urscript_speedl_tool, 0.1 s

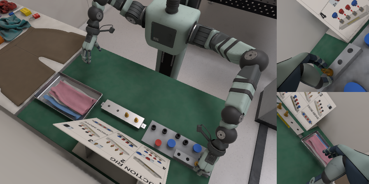R -236 626 608, 1 100 1, -50 1 -87, 81, tips 12 -11 103, 18 88 105, 4 90 105, -11 90 102. L 252 761 102, -1 100 0, 49 0 87, 28, tips 13 -19 104, 20 -60 106, 5 -59 105, -8 -34 55. Base. Camera 802, -1 85 52, 100 1 0

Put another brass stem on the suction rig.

speedl(in_tool([0.000, 0.000, 0.000, 0.00, 0.00, 0.00]), a=5) # right
rq_move(0) # right
set_thumb([0.000, 0.000, 0.000]) # right
set_index([0.000, 0.000, 0.000]) # right
set_middle([0.000, 0.000, 0.000]) # right
set_ring([0.000, 0.000, 0.000]) # right
speedl(in_tool([0.000, 0.000, 0.000, 0.00, 0.00, 0.00]), a=5) # left
rq_move(169) # left
set_thumb([0.000, -0.009, 0.000]) # left
set_index([0.002, 0.023, 0.008]) # left
set_middle([0.000, 0.010, 0.001]) # left
set_ring([0.000, 0.000, 0.000]) # left
set_base([0.000, 0.000, 0.00])
